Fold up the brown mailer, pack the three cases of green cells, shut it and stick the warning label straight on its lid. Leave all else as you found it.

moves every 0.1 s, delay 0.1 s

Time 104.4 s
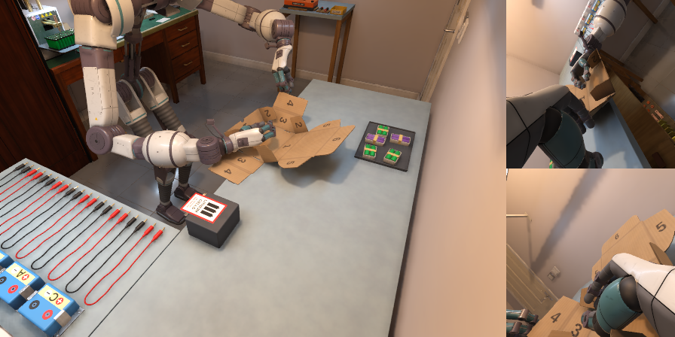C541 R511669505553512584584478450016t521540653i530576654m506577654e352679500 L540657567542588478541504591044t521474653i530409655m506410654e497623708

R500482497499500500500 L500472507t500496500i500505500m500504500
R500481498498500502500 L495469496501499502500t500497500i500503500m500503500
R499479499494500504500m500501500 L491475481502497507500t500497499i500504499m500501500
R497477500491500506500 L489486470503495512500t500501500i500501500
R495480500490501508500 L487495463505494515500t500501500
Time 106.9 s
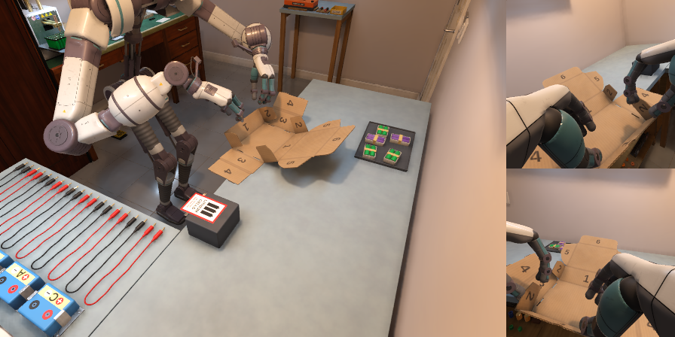C541 R479655506535590526580485442032t521532653i530584654m506585654e339656469 L505654534483594472439512578032t522468653i530416654m506416654e493649678

R496528501 L484513504496482502500
R500532500 L486517503497485501500e477522502
R501530500 L490523502498489501500
R502524499 L496527499499494501500
R504518497 L501529498
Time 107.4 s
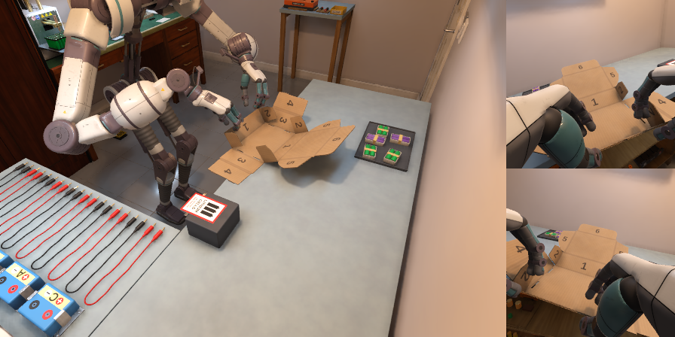C541 R477669506532592523580486442032t521532653i530584654m506585654e334659474 L499662535488592462420514559032t522468653i530416654m506416654e482660679

R505514496 L505526497
R505513497 L506521496
R502509498 L504512497
L501505499
hold
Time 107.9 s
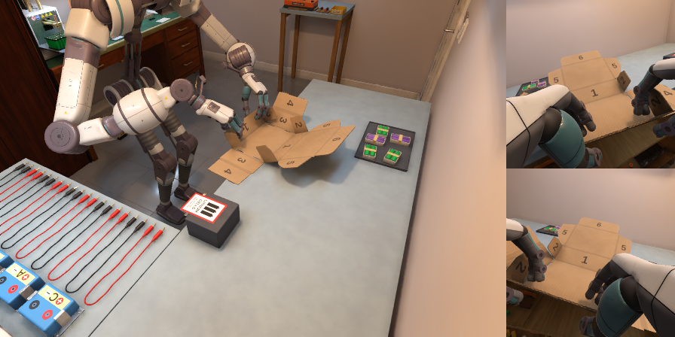C541 R479675505532592523580486442032t521532653i530584654m506585654e334660475 L501673533488592462420514558032t522468653i530416654m506416654e479662680

hold
hold
R501500500
R501499501
R500498501
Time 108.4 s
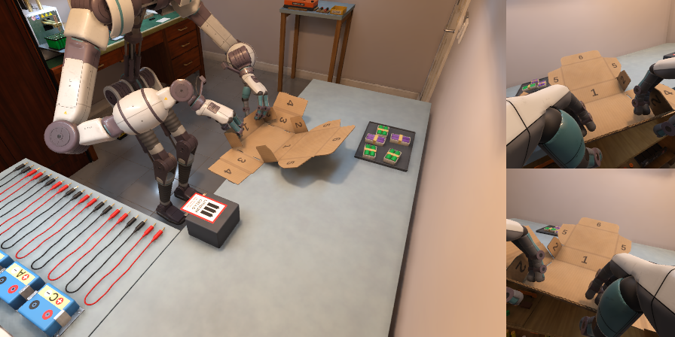C541 R479675505533592522580486442032t521532653i530584654m506585654e334660475 L500673533488592462420514558032t522468653i530416654m506416654e479662680

hold
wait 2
Rt500502500i500499500m500497500 Lt500498500i500503500m500502500
Rt500504500i500497500m500496500 Lt500496500i500505500m500504500
Rm500496500
Rt500504500i500497500m500495500 Lt500497500i500505500m500504500
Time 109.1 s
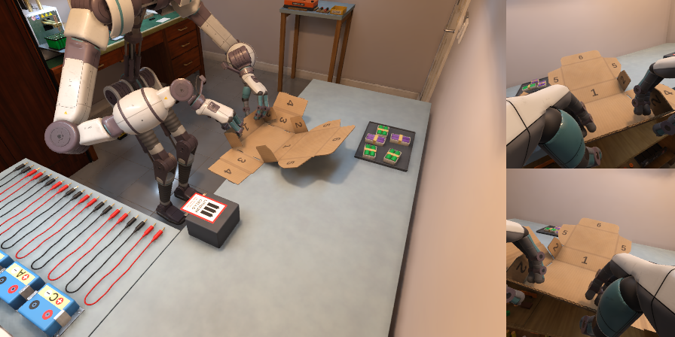C541 R479674505533592522580486442026t522535653i530582654m506581654e334660475 L500673533488592462420514558025t522465653i530420655m506419654e479662680

Ri500497500m500496500 Lt500497500i500505500m500504500
Rt500503500i500497500m500495500 Li500505500m500504500
Rt500503500i500497500m500495500 Lt499497500i500505500m499504500
Ri500497500m500495500 Lt499497500i500505500m499504500
Rt500503500i500497500m500495500 Lt500497500i500505500m500504500
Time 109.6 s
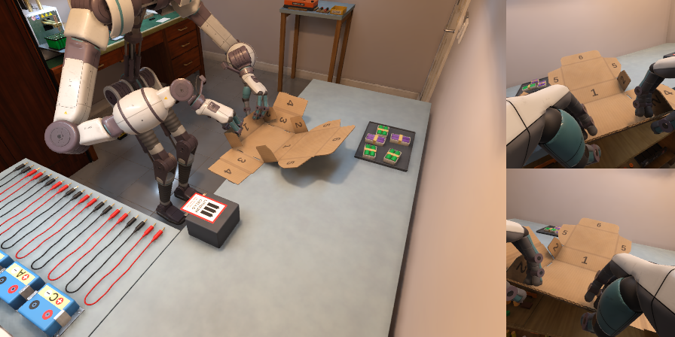C541 R479674505533592522580486442016t522539653i530578654m506574654e334660475 L500673533488592462420514558015t521461653i529427655m506425654e479662680

Rt500503500i500497500m500495500 Lt500496500i500505500m500505500
Rt500503500i500497500m500495500 Li500505500m500505500
Rt499503500i500497500m500501500 Lt500496500i500505500m500505500
Rt499503500i500496500m500502500 Lt500496500i500504500m500505500
Rt500499500 Lt500499500i500501500m500501500
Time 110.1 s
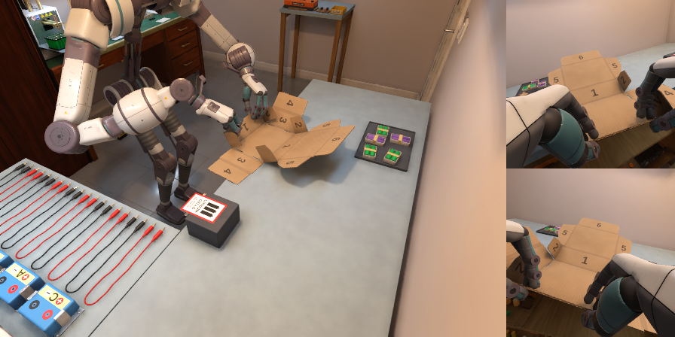C541 R479674505533592522580486442010t521542653i530573654m506571655e334660475 L500673533488592462420514558005t521458653i530434655m506430655e479662680

Rt500498500i500496500 Lt500496498i500503498m500502498
Ri500496500 Lt501491497i500506497m501503497
Ri500496500 Lt501489497i500507497m501504498
Ri500496500
Ri500496500
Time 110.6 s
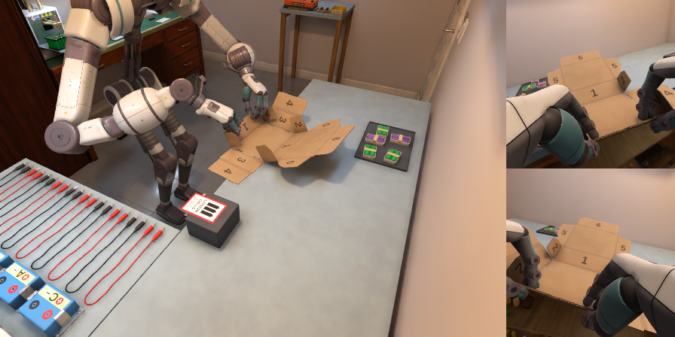C541 R479674505533592522580486442009t521540653i530568654m506572655e334660475 L501673533489592462420514558002t522455652i530435654m506430654e479662680

Rt500504499i500499499m500498499 L500500500
Rt501509498i500497498m500497499 Lm500504498
Rt501512497i499495497m500495498
hold
hold
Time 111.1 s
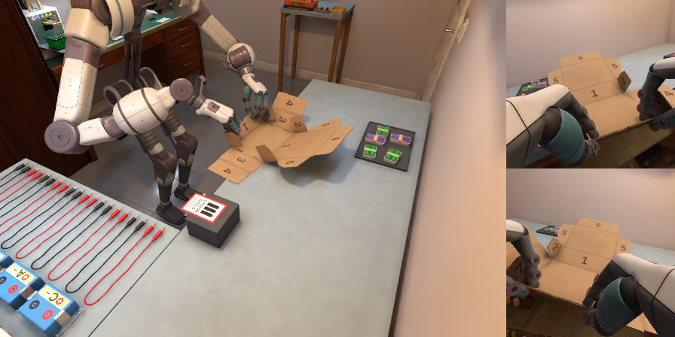C541 R479674505533592522580486442002t521545652i529565653m505570654e334660475 L501672533489592462420514558001t522455652i530435654m506431654e479662680

hold
R500500501i500495499
hold
L500501501
R500499500
L501500501
hold
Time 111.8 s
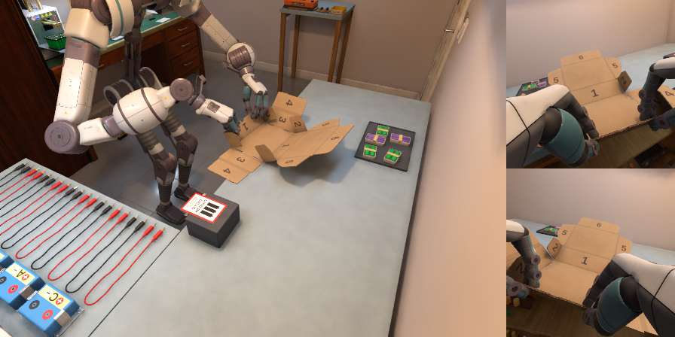C541 R479674505533592522580486442001t521545652i529565654m505569654e334660475 L501672533488592462420514558001t522455652i530435654m506431654e479662680

hold
R500500500
Rt501509497i500495498m501497499
R501500501 L501500501
R503499503 L502500503
R505499505500499500500 L504500506500499500500
R508499506500498500500 L505500508500498500500
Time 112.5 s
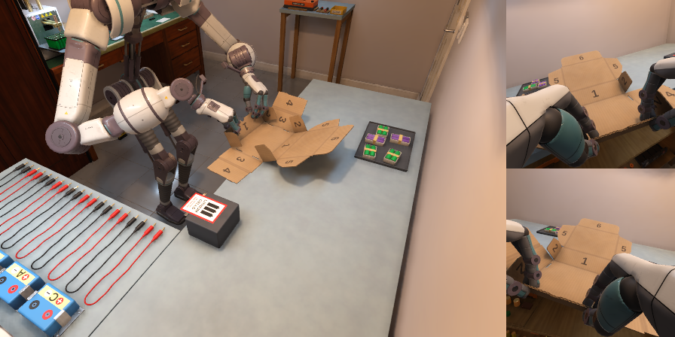C541 R480674506533592522580486442001t521545652i529564654m506568654e335661476 L501672534489592462420514558001t522455652i530435654m506431654e479661681

R509499508500497500500e512501497 L506499510500498500500e501495509
R511498509500497500500 L507499511500497500500e502494511
R512498510500497500500 L509499513500497500500e500495511
R513498511500497501500 L510499514500497500500e498496512
R514498512500496500500 L509499515500497500500e498495513
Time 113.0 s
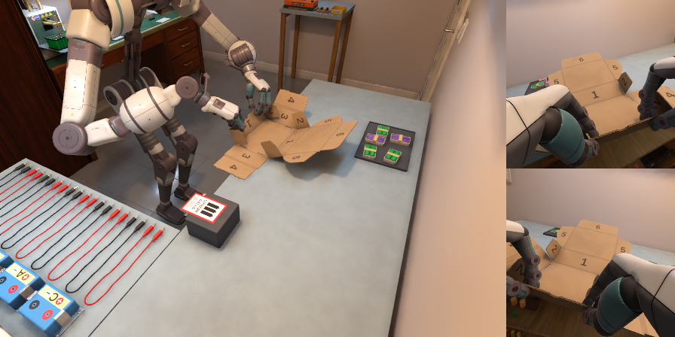C541 R485673510532592524583486446000t521545652i530564654m506568653e343663476 L505672540490592461417514554000t522454652i530435654m506432654e479659687

R513498513500496500500 L508500516500496500500
R511500514501496500500 L507501516501496500500t501491497i499507497m500503499
R509500513500497500500 L506501515501497500500
R509499511500497500500 L505500513500498500500
R508500510 L504501512500498500500
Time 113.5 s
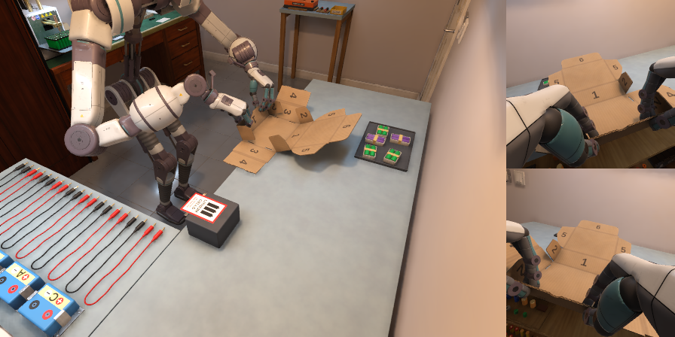C541 R491673517530592526586486451000t521545652i530564654m506568653e350665477 L509671547493592461414514549000t522454652i529435654m506432654e477657693

R506500508500498500500 L504500510500498500500
R504500505 L503500507
R502499502500499500500 L502500504500499500500
R501500501
hold
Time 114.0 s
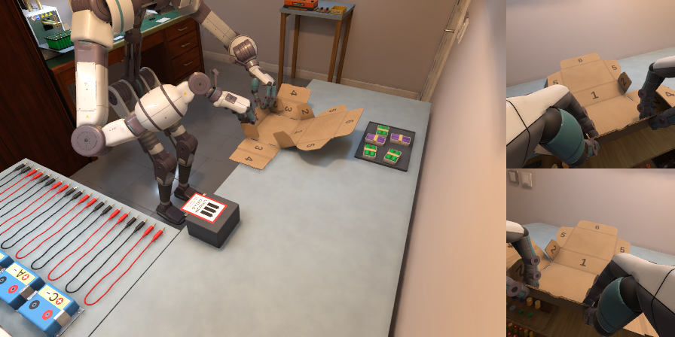C541 R493673520529592527587486453000t521546652i530565654m506568653e353666478 L511671551494592460413514547000t522454652i529435654m506432654e476656696

hold
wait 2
Rt501507499m500499500 Lt501493498i500506498m500502499
Rt500503500i500498500 Lt500497500i500502500m500501500
Rt500499500i500501500m500501500 Lt500501500i500499500m500499500
hold
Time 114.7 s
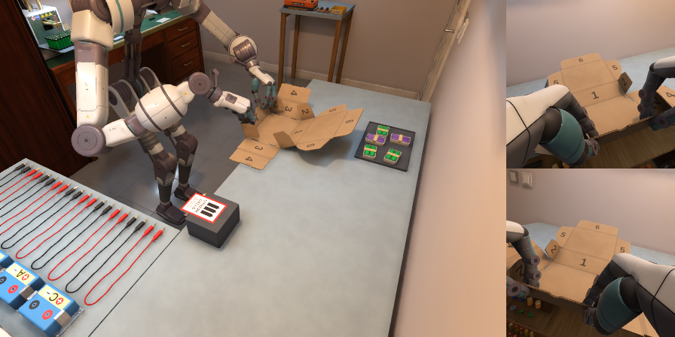C541 R493673520529592527587486453002t521545653i530565654m506568654e353666478 L511671551494592461413514547001t521455653i529435654m506432654e476656696

Rt500499499i500501499 Lt500501499i500499499
Ri500501500m500502500 Li500499500m500499500
Rt500498500i500503500m500503500 Lt500503500i500497500m500497500
Rt500493500i500509500m500508500 Lt500507500i500491500m500491500
Rt500488501i500514501m500511501 Lt500510501i500486500m500488500
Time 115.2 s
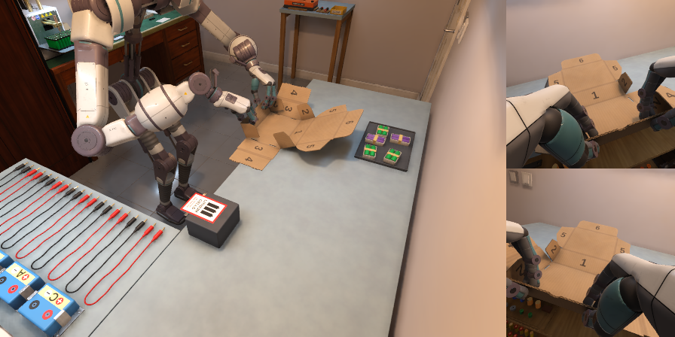C541 R493673520529592527587486453009t521541652i530569653m506572654e353666478 L511671551494592461413514547009t521459652i529431654m506428654e476656696

Rt500487501i500516501m500513501 Lt500512501i500484501m500487501
Rt500487501i500515501m500513501 Lt500513501i500486501m500488501
Rt500488500i500513500m500513500 Lt500511501i500489501m500490501
Rt500488500i500513500m500512500 Lt500507500
Rt500488500i500512500m500512500 Lt500502500
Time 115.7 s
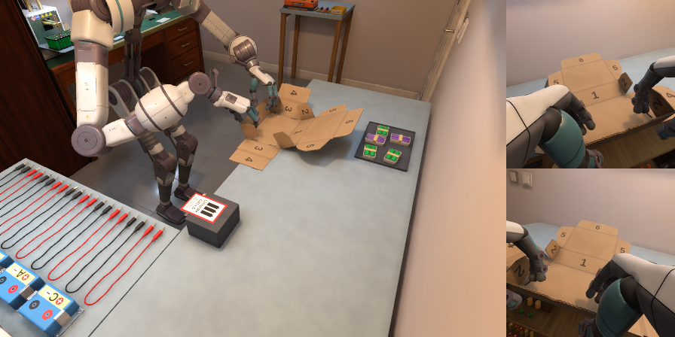C541 R493673520529592527587486453049t521522653i530592654m506592654e353666478 L511671551494592461413514547044t521475654i529410655m506411655e476656696

Rt500488500i500512500m500511500
Rt500488500i500511500m500511500
Rt500488500i500511500m500511500
Rt500488500i500511500m500511500
Rt501488500i500511500m500512500
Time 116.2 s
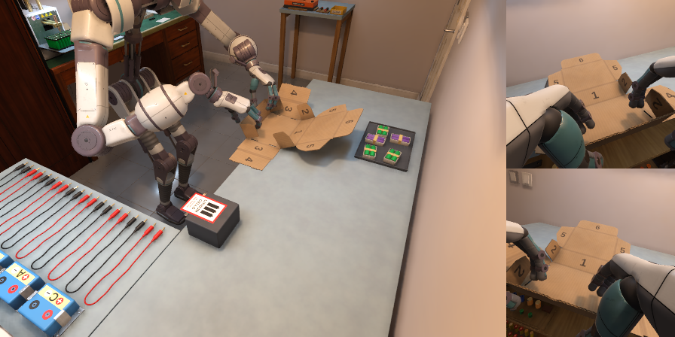C541 R493673520529592527587486453085t521504653i530609655m506609655e353666478 L511671551494592461413514547045t521475653i529410655m506410655e476656696

Rt501488500i500511500m500512500
Rt500489500i500509500m500511500
Rt500494500i500508500
Rt500498500i500504500
Rt500501500
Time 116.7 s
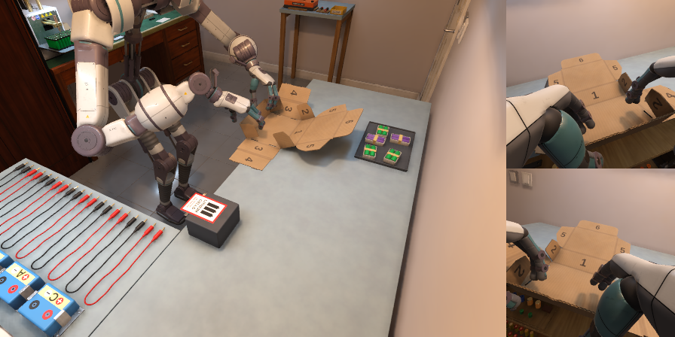C541 R493673520529592527587486453113t521490653i530624655m506624655e353666478 L511671551494592461413514547045t521475653i529410655m506410655e476656696

hold
Rt500501500
R500499500
R499494501 L498494501
R498488502 L497488502
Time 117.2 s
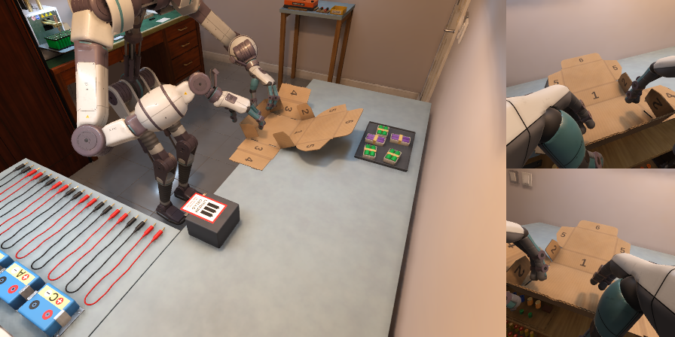C541 R493672520529592527587486453112t521492653i530624655m506624655e353666478 L511671551494592461413514547045t521475653i529410655m506410655e476656696

R497484502 L497484503
R496484502 L497484503
R497486502 L499476501501501500500e513491496
R499487501500499500500 L501469498502503500500e520487493
R501489500 L507476493503509499500e524483491
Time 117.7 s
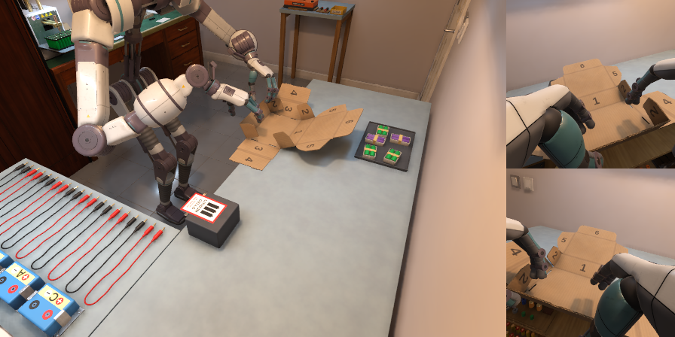C541 R492664521529592527587486453112t521492653i530624655m506624655e356665477 L510659552494592462414514548045t521475653i529410655m506410655e481652695

R501490499 L511490489504514499500e524482492
R500490500 L514498486505517498500
R500488500 L514498486505519498500
R500488500 L513499486505519498500
R500489499e506495495 L514500487505519497500
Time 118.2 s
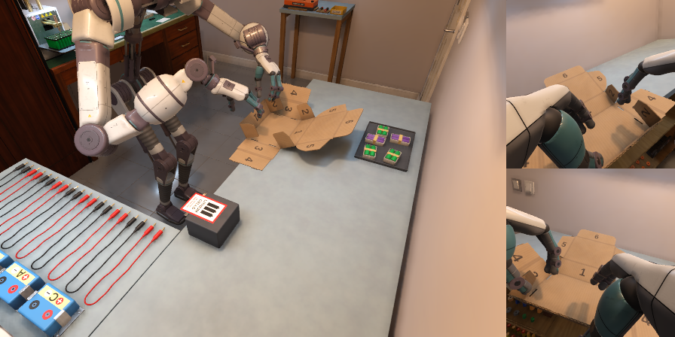C541 R492659521529592527588486454112t521492653i530624655m506624655e359663475 L515657546487595473432511572045t521475653i529410655m506410655e493643689

R501491499501500500500e505495495 L514500486505519497500
R501492498 L514499486505518498500
R502493498502500500500 L513499486506518498500
R502493497503500500500 L514499486506518497500
R502495497503500500500 L513500487505518497500
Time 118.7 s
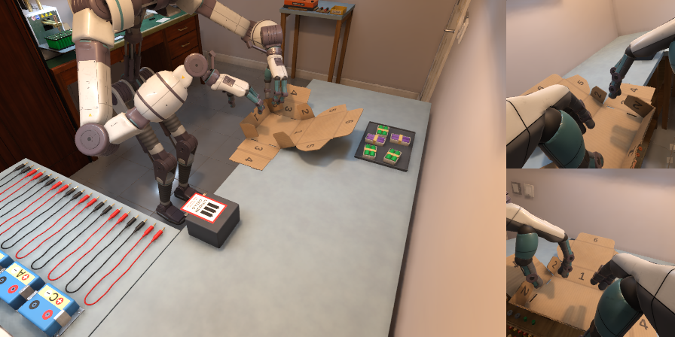C541 R493655520529591529587487453112t521492653i530624655m506624655e361662473 L522657539485598488459505591045t521475653i529410655m506410655e503636679

R503497496503500500500 L512501487504518497500
R504498495504501500500 L510504490504518495500
R504498495505501500500 L508505492503517493500
R503499495505500500500 L506509495501516492500
R503500494505500500500 L505511497500515490500
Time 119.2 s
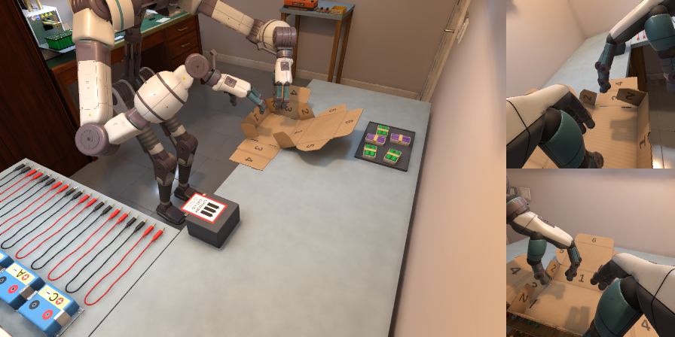C541 R494653518529589535587491452112t521492653i530624655m506624655e361661473 L527659535493600497490502599045t521475653i529410655m506410655e509632670

R504500494504500500500 L503513498499515489500
R504500495504500500500 L502515499499515488500
R504499495505500500500 L502516500499515488500
R505500494505501500500 L502516500499515488500
R505500494505501500500 L502515500499515488500
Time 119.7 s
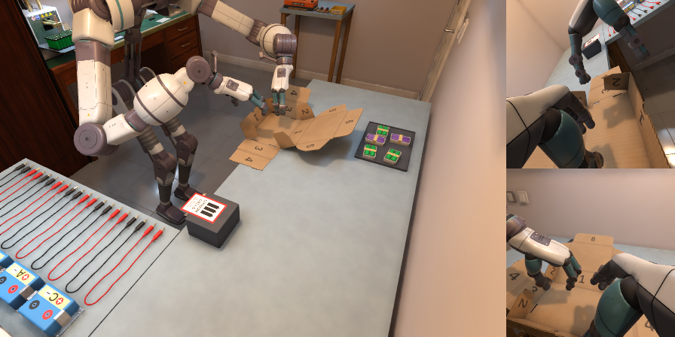C541 R497653516529586543587495451112t521492653i530624655m506624655e360661473 L529667534513599495518503598045t521475653i529410655m506410655e508633670

R504500494505500500500 L502515500499515488500
R504500494505500500500 L502518501499514490500
R504500494504500500500 L501521501499511492500
R504500495504501500500 L501523500499506495500
R504499495504501500500 L501524500
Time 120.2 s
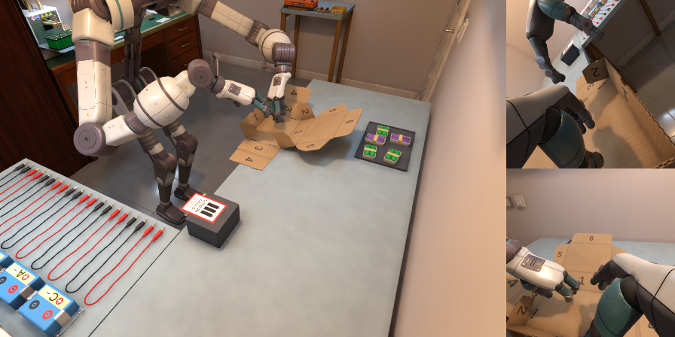C541 R499653513529582549587499450112t521492653i530624655m506624655e360661472 L531676534527596489538500592045t521475653i529410655m506410655e506634672

R504500494505500500500 L500521500
R504500494505500500500 L500516500
R503500496 L499512501i501499500
hold
R502501499
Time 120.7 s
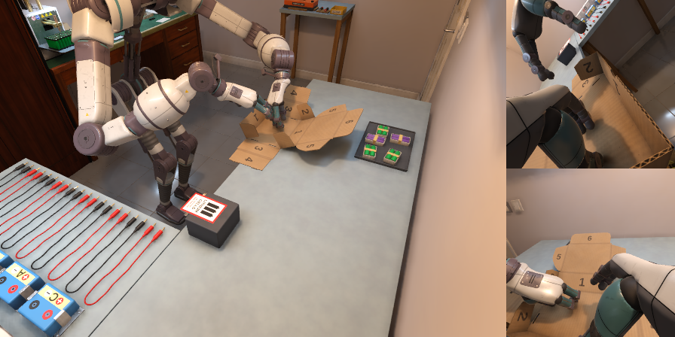C541 R500653511529579554587502450112t521492653i530624655m506624655e360661473 L531680534527595487538502592044t521475653i528411654m506410655e505637672

Li502497501
hold
Li503496501
R509501496503501498500t500497500i500503500m500503500
R525503490510503496500m500504500
R535505486515505493500 Li503496501
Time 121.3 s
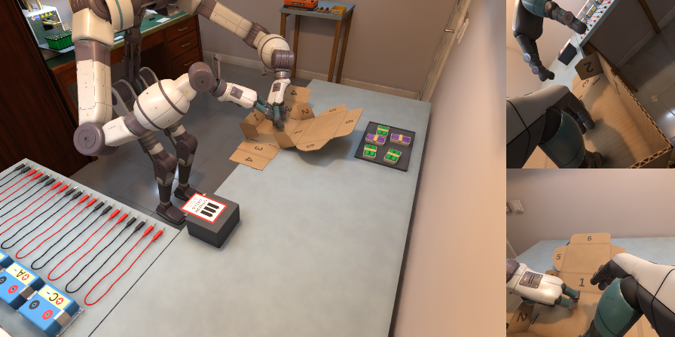C541 R502653511531577556586502449115t521490653i530626655m506625655e362663474 L531680534527595487538502593044t521475653i529411654m506410655e505637672

R532505486517505491500 Li503496501
R524506487517506491500 Li503495501
R519506487517506490500
R518507488517506490500
R519507488516506490500
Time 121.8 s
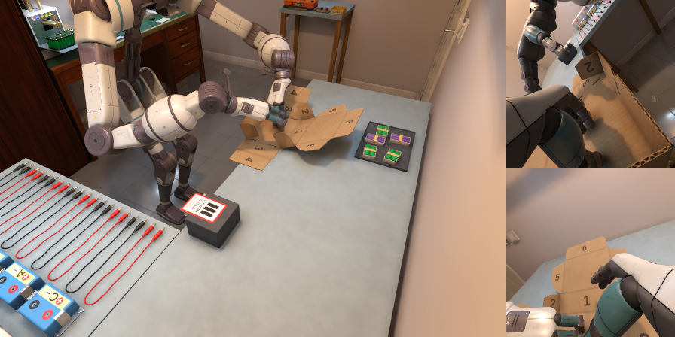C541 R516655504547552572582505443118t521489653i530627654m506628655e363671485 L531680534527595487538502593044t522474653i530410654m506410655e505637672

R519507490516505490500 Li503495502
R519507490517505490500
R517512490516505491500 Li503494502
R513519492513504492500
R507523495510503493500 L499511501503501500500
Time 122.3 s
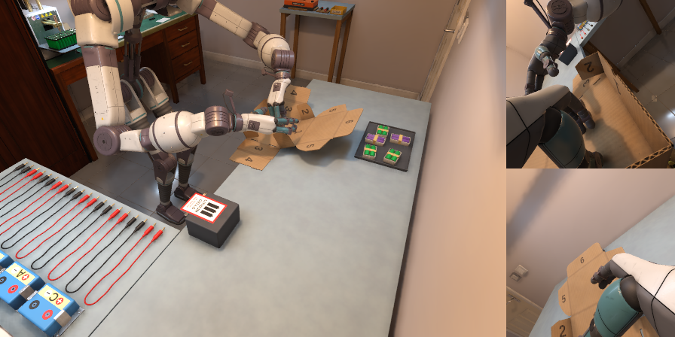C541 R525658500559522578578508438118t521489653i530627654m506628655e365677496 L531680534527595487538502593044t521475653i530410655m506410655e505637673

R499523499506502495500
R492517503502501496500 Li503493501
R487506506499499497500
R483499508499498498500
R481496509499497498500
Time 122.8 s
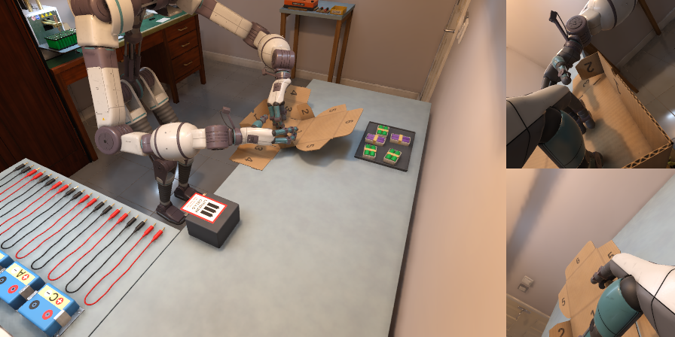C541 R522665501561512578578505438118t521489653i530627654m506628655e359679500 L531680534526595486538503592044t521475653i530410655m506410655e505637673

R481497510499497498500m499499500 Li502493501
R482499509498497498500m498498500
R483502507498496497500
R484505505497495495500m498497500
R486507503497494495500
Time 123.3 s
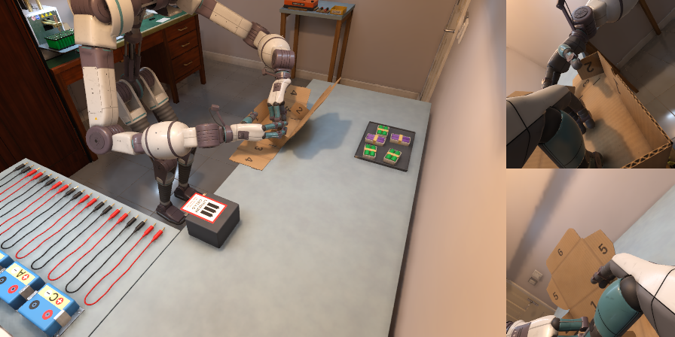C541 R513663505558512581581499442118t521489653i530627654m506629654e351680501 L531680534527595487538502592045t521475653i530410654m506410655e505637673

R487508503497494495500
R490506503498495495500
R494504502
Rm499498501 Li502492502
hold
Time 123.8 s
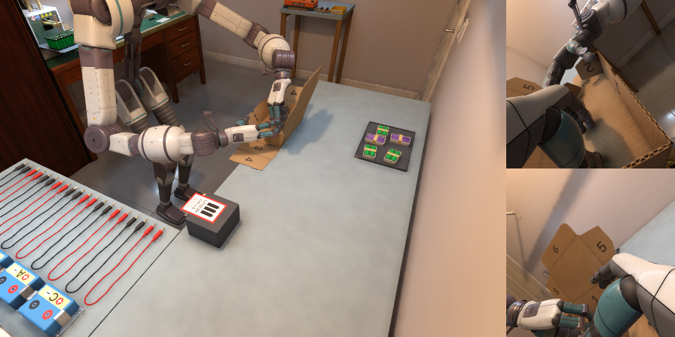C541 R507665507553512584585489448118t521489653i530627654m506628654e349681504 L531680534527595487538502592045t521475653i530410654m506410655e505637673

R501502499
hold
hold
R502503499500500501500t500505500i500497500m500496500
Rt500509501i500494500m500493500 Li502492501
R503503499t500511500i500491500m500490500
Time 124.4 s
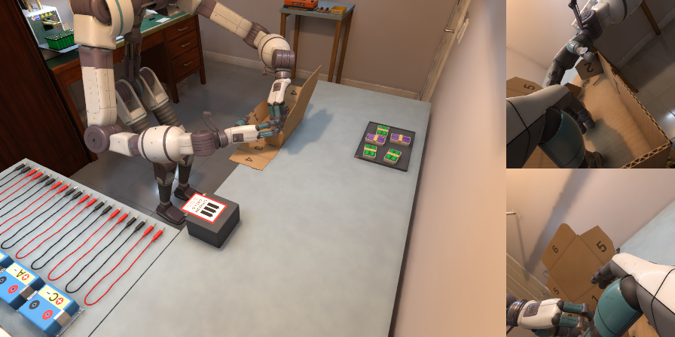C541 R507666507552512584585489449113t522492653i530625655m506626654e349681504 L531680534527595487538502592045t521475653i530410655m506410655e505637673

Rt500511500i500490500m499489500 L499509500e502498498
R503502499t499511500i500490500m499488500 L499495500e506493498
R503502499t499511500i500489500m499488500 L499479501
R503502499t499512500i500489500m499488500 L499463505501500502500i501498500
R502502499500500500500t499512500i500489500m499488500 L499454513500499505500i499505499
